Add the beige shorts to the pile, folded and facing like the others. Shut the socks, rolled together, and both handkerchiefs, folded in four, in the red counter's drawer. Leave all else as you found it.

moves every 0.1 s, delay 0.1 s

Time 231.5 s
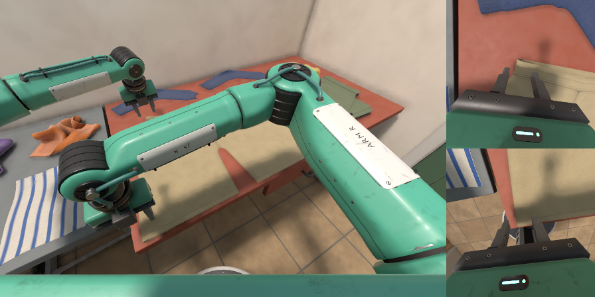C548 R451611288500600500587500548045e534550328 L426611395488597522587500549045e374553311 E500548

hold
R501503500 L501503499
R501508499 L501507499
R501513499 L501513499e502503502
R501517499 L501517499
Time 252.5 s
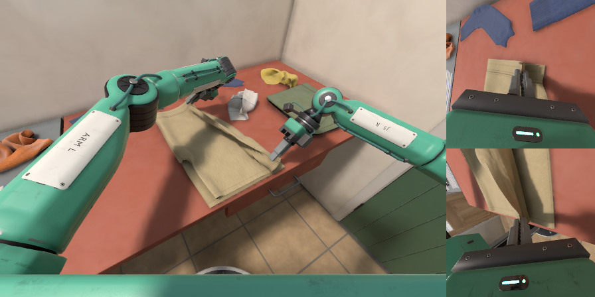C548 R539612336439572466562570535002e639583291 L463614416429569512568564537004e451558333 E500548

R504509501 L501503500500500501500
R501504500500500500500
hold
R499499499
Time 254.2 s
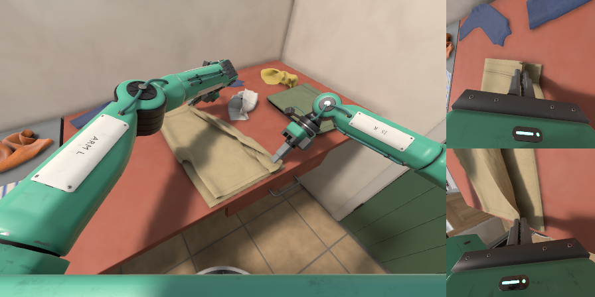C548 R541616337438571466562570535002e640585289 L465616417428568512567564537004e455561332 E500548

R502502500
hold
hold
hold
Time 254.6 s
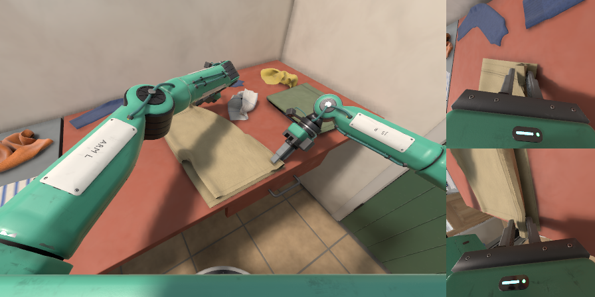C548 R542617337438571466562571535023e640585289 L466617418428568512567564537024e459563332 E500548

hold
R500498500500500500503 L499499497500500500503
R503496501 L502497497
R506493503 L504493498
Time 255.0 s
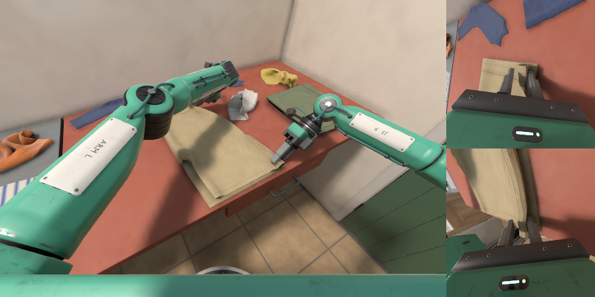C548 R543617338438571465562571535026e640585289 L466617418428568511567564537027e459563332 E500548

R510489505 L508489497
R512485507500500500505 L510487496501500500504
R510482506501500498500 L510484494501500498500
R507480504502500496504 L507482492501500495504
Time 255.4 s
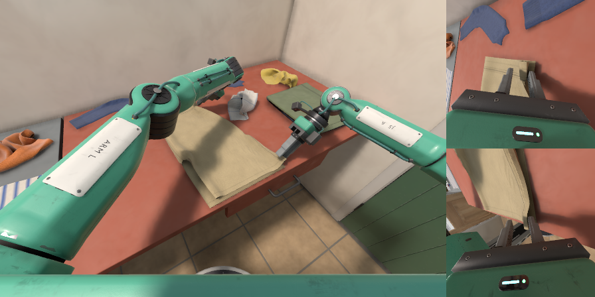C548 R547612340438571466562571535031e641583288 L470612417428568512567564538031e462561331 E500548

R503479503504500494500 L505481491502499492500e482478504
R500479502505500492504 L505482489503498491504e478479503
R499479503505500491500 L505481489503498490500
R499479504505500490503 L505482489503499489503
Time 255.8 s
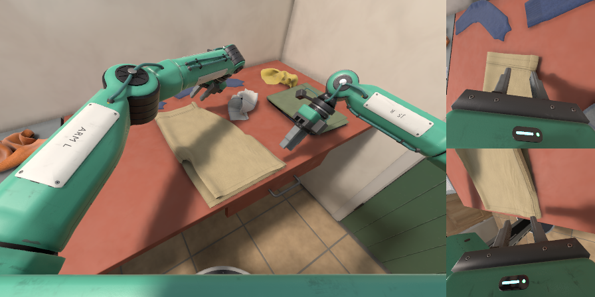C548 R549604342446579470569562538039e641578290 L473605414436576513573555541039e453552333 E500548

R498478506506500490500 L504482490503499489500
R498479506506500491504e491484514 L503483489503499489504
R498479507505500491500e490482515 L502482488503498489500
R497480507505500491500 L501483488502498489500
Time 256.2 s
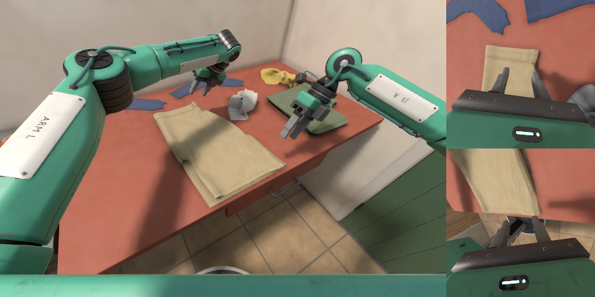C548 R549595345458588477576548543046e638572295 L475598410449584516580540544046e441545333 E500548

R497482507504500492500 L500486490502499491500
R497484506504500493504 L500488491502499492504
R497488505503500495500 L499491492502499494500
R498491503502500497500 L498492494501499496500
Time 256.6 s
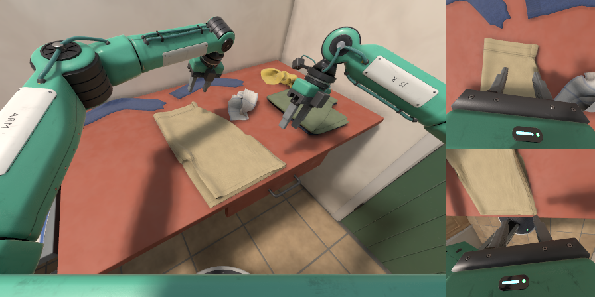C548 R548588348468593482581537545050e635566301 L476592406460590518584528547050e430541332 E500548

R499495501501500498500
L499498498
hold
hold
R497499500500502499500 L498499495500502499500
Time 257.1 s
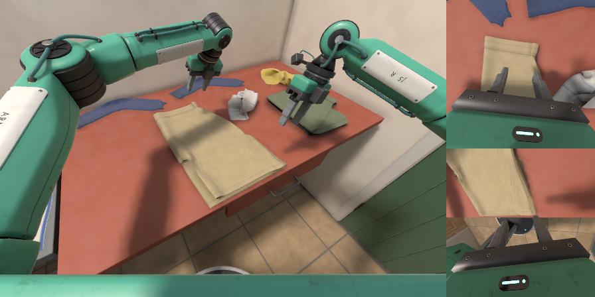C548 R548586349470594483582534546050e633564302 L476591405462591518584526547050e427540332 E500548

R496499501500504498500 L498499492500504498503
R494499503500506497500 L496499488499506497500
R492500504500508496504 L495500485499507497500
R490500505500511495500 L495500481499510496500e475498495
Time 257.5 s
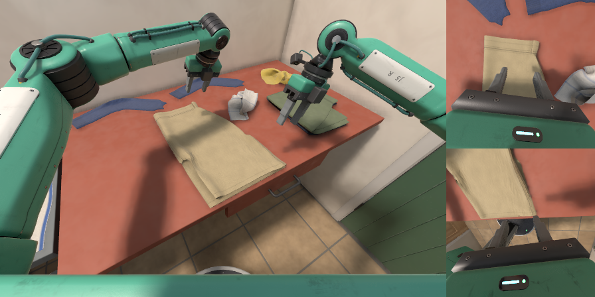C548 R547587350472595485585532541050e632563304 L475591402465592519587524543053e422540332 E500548

R489500506500513494500 L495500478498512495503
R489501506500514493500 L494499477498512495500
R489501506500514493504 L495501478498512494500
R489501507500514493500 L496501478498512494500
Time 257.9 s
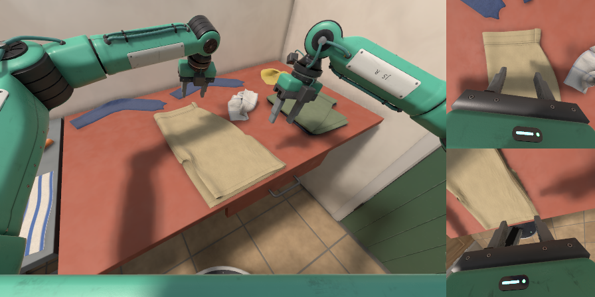C548 R543587353477597489594525524054e628562308 L473592394474594522594519527056e410540329 E500548

R489502507499514493500 L496500478498512495504
R489502507500514493500 L496500479498512495500
R490502506500513493504 L497500480498512495500
R490502506500513494500 L497500480498512495500e482503492
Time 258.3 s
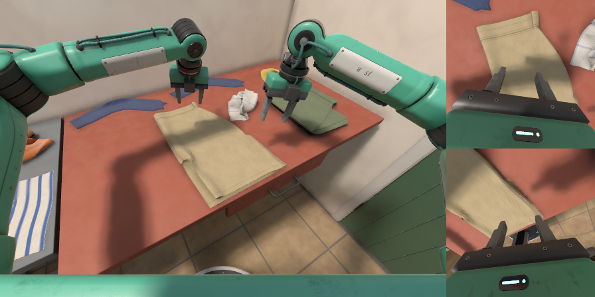C548 R538589356486599492599515504058e622559313 L471592385486596523599512509060e399542325 E500548

R490503506500514494500 L498501480498512495504
R489503506500514493500 L499501481498512495500
R489503506500514494503 L499501482498512495500
R489503506499514496500 L499501483498513496500
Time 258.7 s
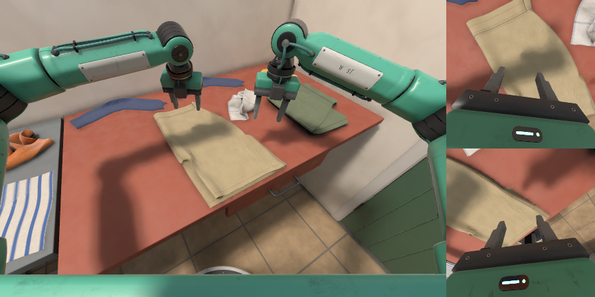C548 R534590360494600494598505483062e616557317 L471593377498598522599505491064e390544321 E500548

R489504506499513497500 L500502483499514498503
R489505506499513499500 L500502484499514500500
R488506506499514500503e490500505 L499503483498515501500
R488507506499514501500 L499505484498515501500
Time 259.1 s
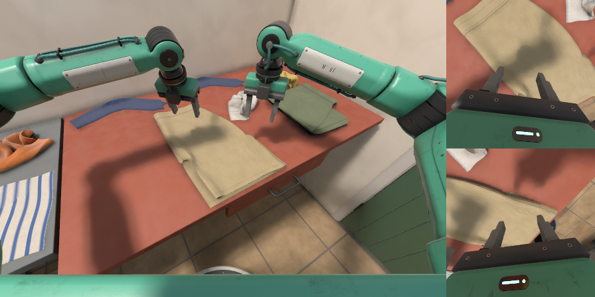C548 R529592363497600493593500464065e610557321 L471594370505598520596501471067e385546318 E500548

R488507507499513501500 L499507484499515501503
R488509507499513501500 L499508485499515501500
R488510506499514501503 L500508485499515501500e495504497
R488511506499514501500 L500509485499515501500e495504497
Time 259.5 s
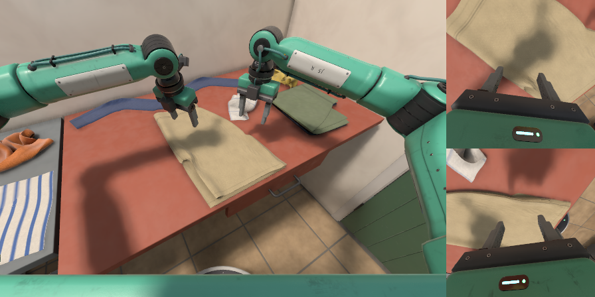C548 R524595366494599491584500446068e606557323 L470597363508598516586501450070e381549317 E500548

R488511506500514501500 L501510485498515501503e496506498
R488511506500513501500 L500512486498515501500e496507498
R488512507499513501503 L500512487499515501500
R488513507499513501500 L501512488499515501500
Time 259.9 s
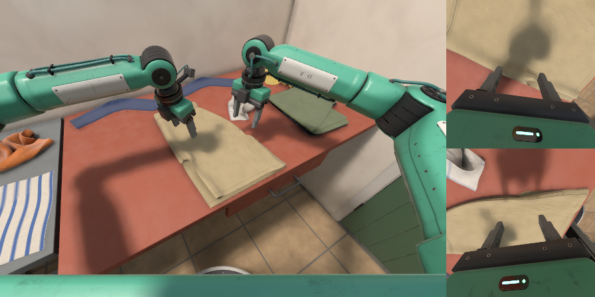C548 R519601369491599492571501429071e602560324 L470602357510599512573501431073e379551315 E500548

R488514506499513501500 L502512488499515501500
R491512505499512501500 L502511489499513501500
R492510504500510501500 L502509491499510501503
R494507503500507501500 L501506494499507501500
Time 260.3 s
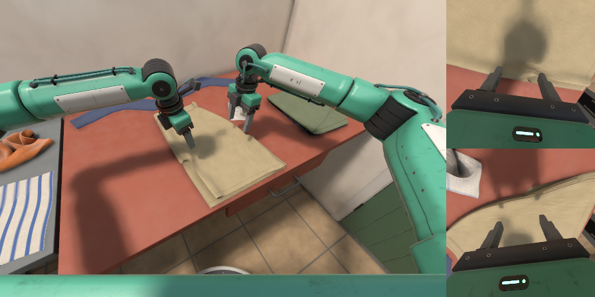C548 R514607372488599491556500417074e598563326 L470607352511599508556501417073e378554315 E500548

R496504502500505501500 L501504495499506500500
R498502501 L501502497
hold
hold
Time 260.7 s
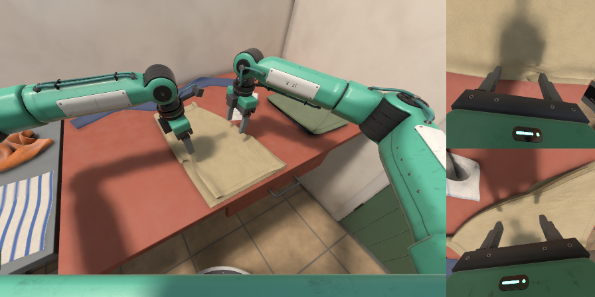C548 R512609374486599492549500413074e597565326 L471609351511599506549500413076e378555315 E500548

hold
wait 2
R501499499 L502499500
hold
hold
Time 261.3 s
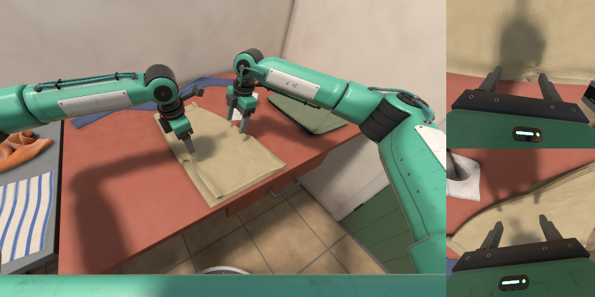C548 R512609374486599492549500413074e597565326 L471609351511599506549500413076e378555315 E500548

R501499499
hold
L500500499
R501503499 L501504499
R501508499 L502509499
R501514499 L503514500
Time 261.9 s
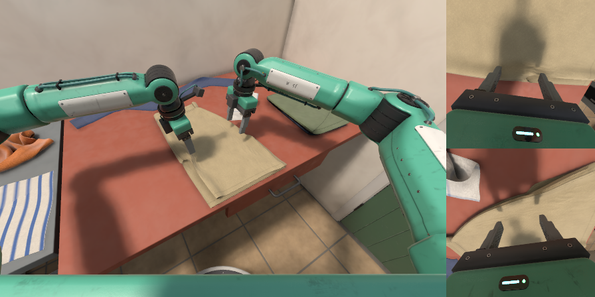C548 R512610374486599493549500413074e597565326 L471610351511599506549500413076e378556315 E500548

R501518499 L503518501
R501520500 L503520501
R502519500 L503519501e504507503
R502515499 L503515501
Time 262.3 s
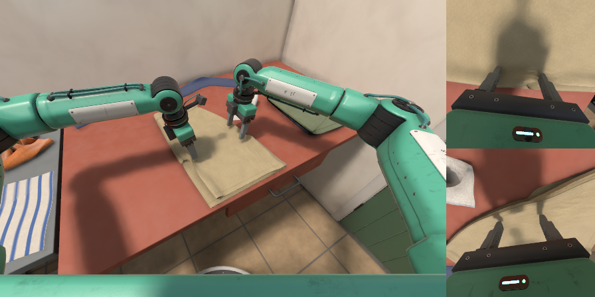C548 R512618374486599492549500413074e597569326 L472618351511599506549500413076e380560316 E500548

R501511499 L502511500
L501505500501500500497
L501502500501500500509
L501501500
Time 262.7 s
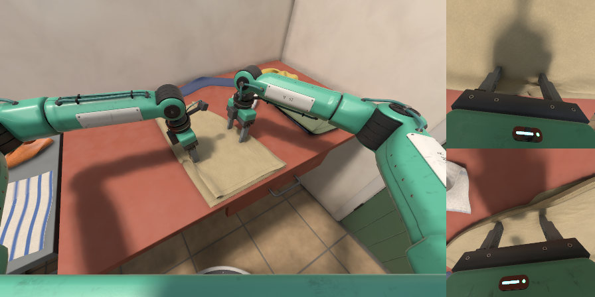C548 R513621374486599493549501413074e597571326 L473622352511599506549500413074e380561317 E500548

hold
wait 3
R500502499500500500490 L500502499500500500490
R500501499500500500490 L500502499500500500490
R500502499500500500490 L501502499500500500490
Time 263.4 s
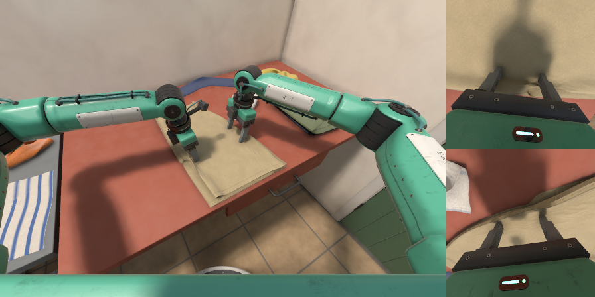C548 R512621375486599493549501413074e597571326 L473622352511599506549500413075e380561317 E500548

R501502499500500500497
L500502499500500500490
hold
R500502499499500500490 L500502499500500500490
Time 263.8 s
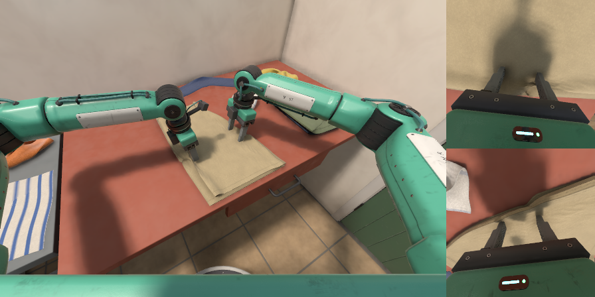C548 R512621374486599493549501413062e597571326 L473622352511599506549500413063e380561317 E500548

R501502499499500500490 L500502499500500500490
R500502499500500500495 L500502499500500501494
hold
L500502499500500500500
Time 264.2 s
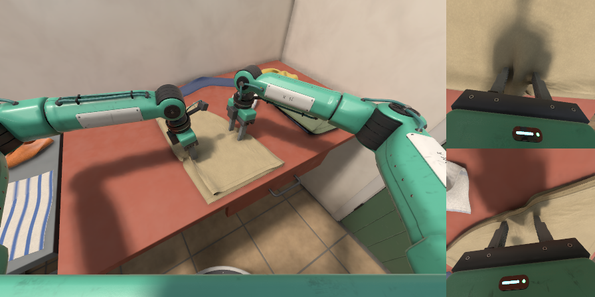C548 R512621374486599493549500413048e597571326 L473622352511599506549500413048e381561317 E500548

hold
hold
R501502499500500500490 L500502499500500500490
R501502499500500500490 L500502499500500500490
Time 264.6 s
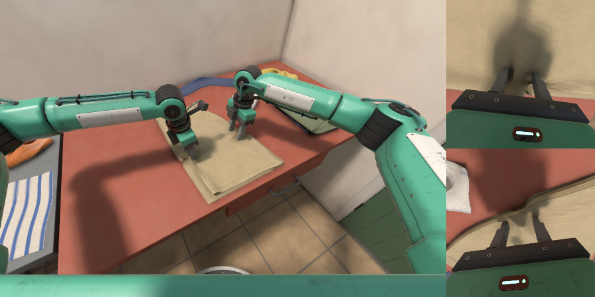C548 R512621374486599493549501413048e597571326 L473622352511599506549500413048e381561317 E500548

R501502499500501500495 L500502499500500500495
hold
hold
hold
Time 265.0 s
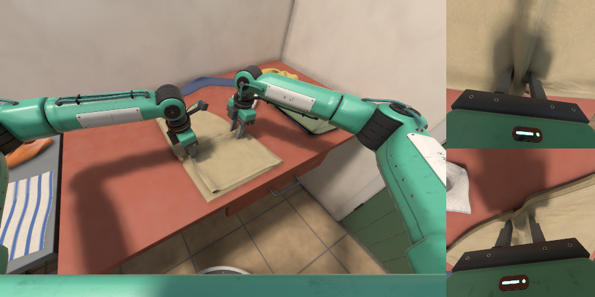C548 R513621374486599493549501413034e598571326 L473622352511599506549500413034e380561317 E500548

R500502500499500499490 L500502499500500500490
R500502500499500499490 L500502499500500500490
R500502499500500500495 L500502499500500501495
hold
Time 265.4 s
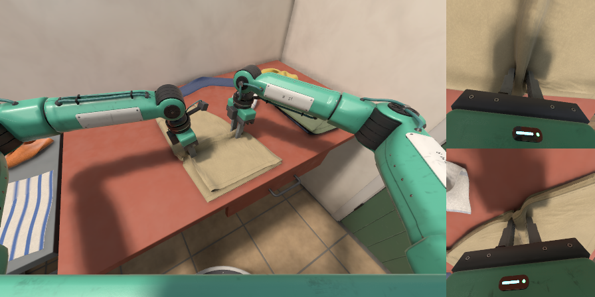C548 R512621375487599492549500413021e597571326 L473622352511599506549500413021e380561317 E500548

hold
hold
R501502499500500500490 L500502499500500500490
R501502499500500500490 L500502499500500500490
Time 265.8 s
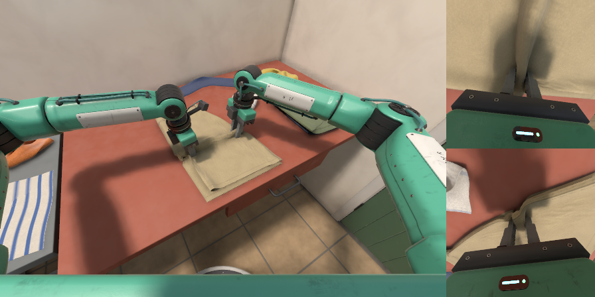C548 R512621375486599493549501413015e597571326 L473622352510599506549501413014e381561317 E500548

R501502499500500500493 L500502499500500500493
R500502499499500500493 L500502499499500500493
R500502499499500500493 L500503499499500500494
R501502499500500500493 L500503499500500500494
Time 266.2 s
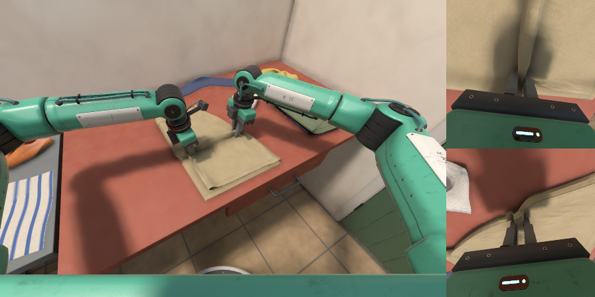C548 R512621375486599492549500413010e597571326 L473622352511599506549500413011e381561317 E500548

R501502499500500500495 L500502499500500500494
R501502499500500499495
R501502499500500499495
hold
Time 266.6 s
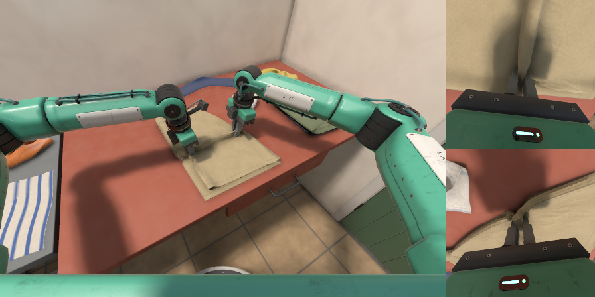C548 R512621374486599493549500413010e597571326 L473622352511599506549500413011e381561317 E500548

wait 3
R501498499 L500498499
R501493499 L500494499
R501486499 L500487499
R500479499 L500480498
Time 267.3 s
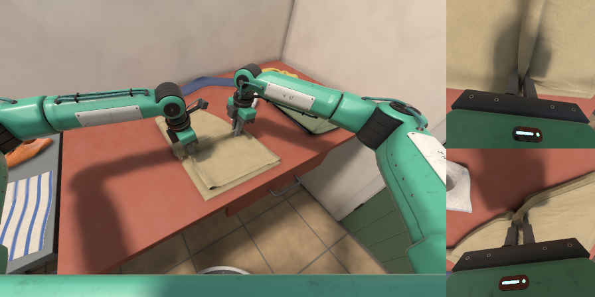C548 R513619374487599492549500413009e597570325 L473621352511599506549500413010e381560316 E500548

R500474499 L500474498
R500471499 L500471499
R501469499 L500469499
R501469499 L500469499e501482500
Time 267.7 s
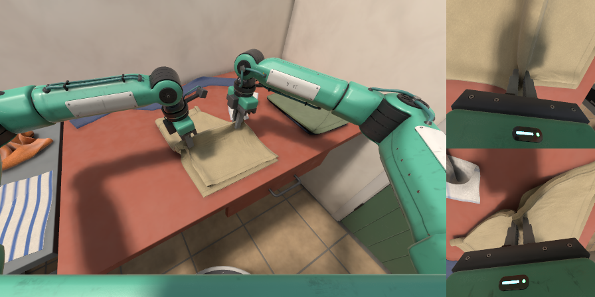C548 R513608374487599493549500413009e597565326 L473610352511599506549500413009e380556316 E500548

R501469500 L500469498e501484500
R500469499 L500469498e502485500
R500470499 L500470499
R501470499 L500469499
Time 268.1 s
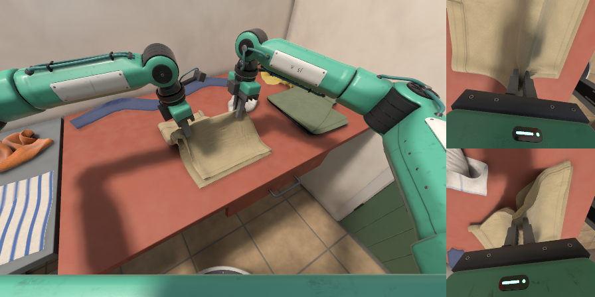C548 R513596374487599493549500413009e596559327 L473597352511599506549500413009e380549316 E500548

R501469499 L500469498
R500470499 L500470498
R500474499 L500474499
R501478499 L500478499
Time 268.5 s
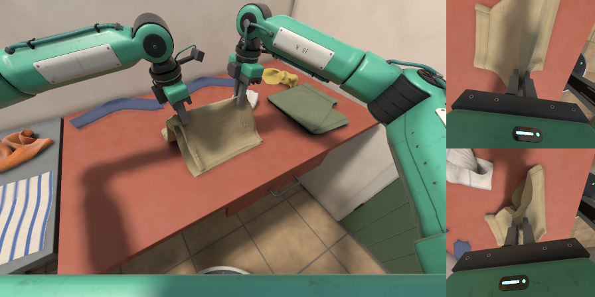C548 R513583374487599493549500413009e595552327 L473584352511599506549500413009e381543316 E500548

R501483499 L500483499
R501488499 L500488499
R501494499 L500494498
L500497499
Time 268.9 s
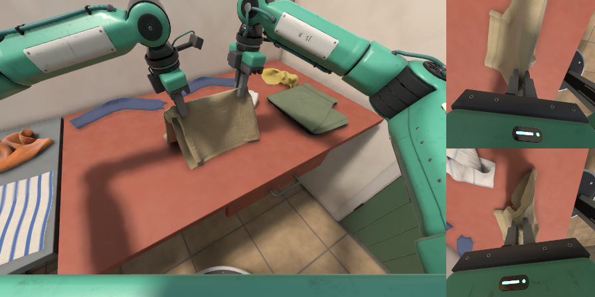C548 R513577374487599493549500413009e594549327 L473578352511599506549500413009e382540316 E500548

hold
hold
hold
hold
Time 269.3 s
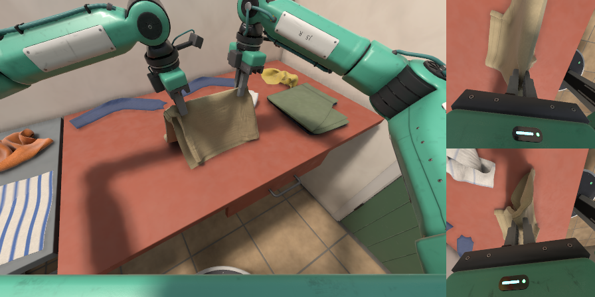C548 R513577374487599493549500413009e594548327 L473578352511599506549500413009e382540316 E500548

R500496499e499496500 L500496498e501495500
R500490499e499491500 L500491498e501490500
R501483499e499486501 L500483498e501485501
R501478499e499481501 L500478499e501481501
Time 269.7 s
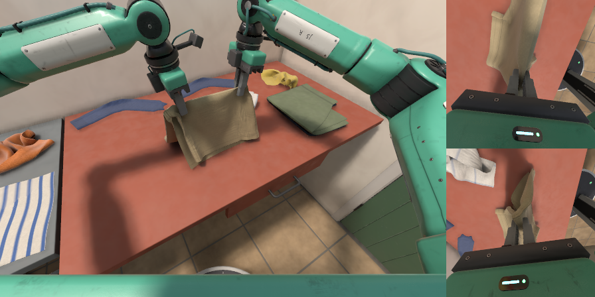C548 R513577374487599493549500413009e594549327 L473578352511599506549500413009e382540315 E500548

R501473499e498476501 L500473499e502477501
R500473499e498476500 L500473499e502477501
R500476499e498478501 L501475499e502478501
R501477499e498480501 L501477498e502479501
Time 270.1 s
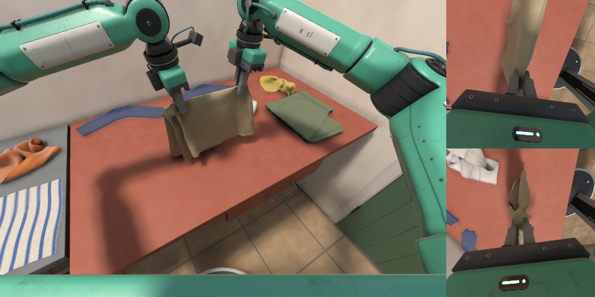C548 R513576374487599493549500413009e594548327 L473577352511599506549500413009e382540315 E500548

R501479499e499481501 L500479498e501481501
R501478498e499480501 L500477498e501480501
R501477498e499479500 L500476499e501479501
R501477499e498479501 L500477499e502479501
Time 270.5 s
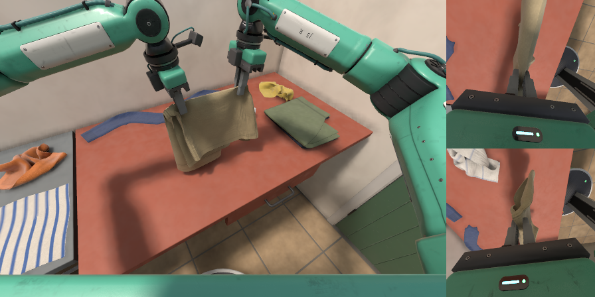C548 R513576374487599493549500413009e594549327 L473577352511599506549500413009e382540315 E500548

R500479499e498481501 L500479498e501481501
R500477499e498479501 L500477499e501479501
R501478499e499479500 L500478499e501479501
R501484499e500483500 L501484498e501482501
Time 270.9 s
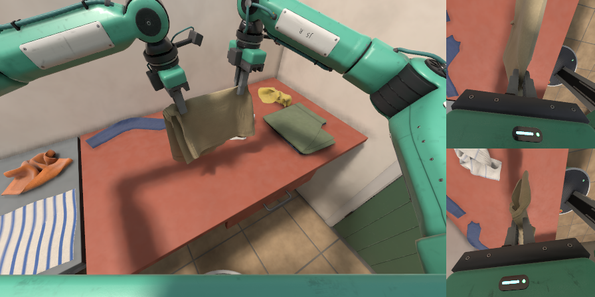C548 R513576374487599493549500413009e594549327 L473577352511599506549500413009e382540315 E500548

R501491499e499491501 L501491498e501490501
Re498497501
hold
hold
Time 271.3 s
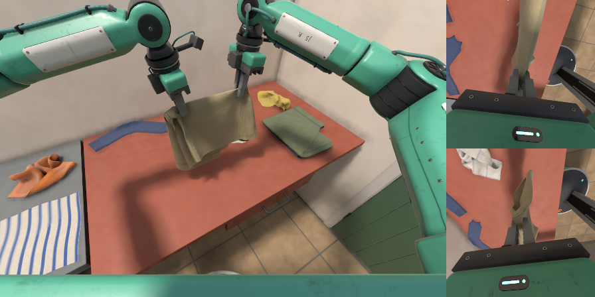C548 R513578374487599492549500413009e594549327 L473579352511599506549500413009e382540315 E500548

hold
hold
hold
hold
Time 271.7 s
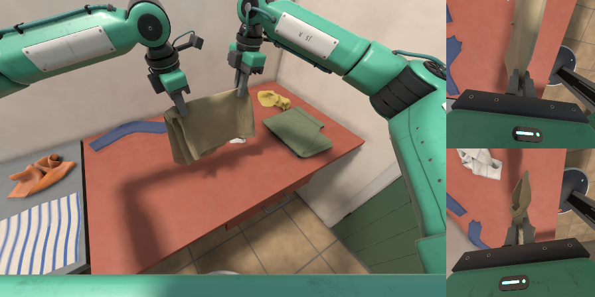C548 R513577374487599493549500413009e594548327 L473578352511599506549500413009e382540315 E500548

hold
hold
hold
hold
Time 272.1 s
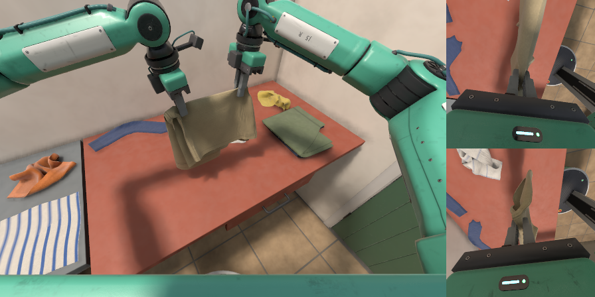C548 R513577374487599493549500413009e594548327 L473578352511599506549500413009e382540315 E500548

hold
hold
hold
hold
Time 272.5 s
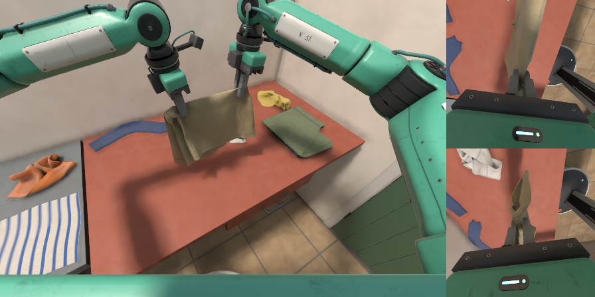C548 R513577374487599493549500413009e594548327 L473578352511599506549500413009e382540315 E500548

hold
hold
hold
hold
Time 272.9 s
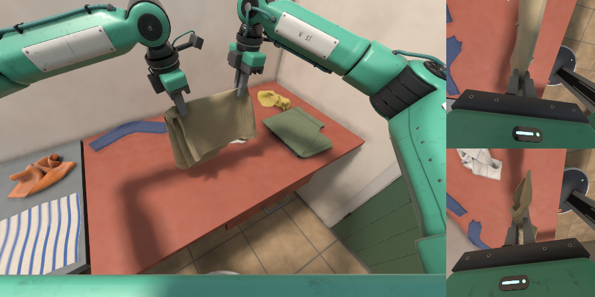C548 R513577374487599493549500413009e594548327 L473578352511599506549500413009e382540315 E500548

hold
B504496496
B512489488
R503500500500500501500 B522481478
